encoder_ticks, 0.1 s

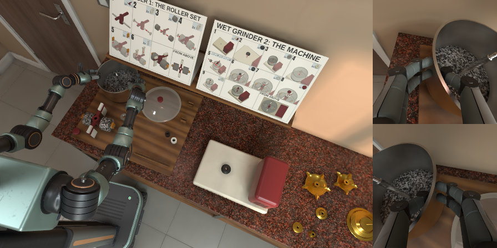R joints 32 -6 57 23 -42 70, 747 -104 131, 71 35 -61, 27 -94 -22, 0, tips 0 -7 144, 12 9 146, -12 9 146. L joints 30 -4 60 23 -42 72, 744 126 132, 73 -33 -60, -24 -95 22, 0, tips 0 6 145, 12 -11 147, -12 -11 146. Torso joints 780. Base. Camera 85 -553 1300, 37 9 -92, 23 -97 0
2408,1984,2696,2314,1573,2844,0,0,-7,144,12,9,146,-12,9,146,2386,2002,2733,2312,1570,2862,0,0,6,145,12,-11,147,-12,-11,146,780,0,0,2048

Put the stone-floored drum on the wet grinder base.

2406,1984,2700,2315,1571,2843,0,0,19,126,12,-15,133,-12,-14,134,2384,2002,2736,2312,1568,2863,1,0,-20,127,12,14,134,-12,10,135,780,0,0,2048
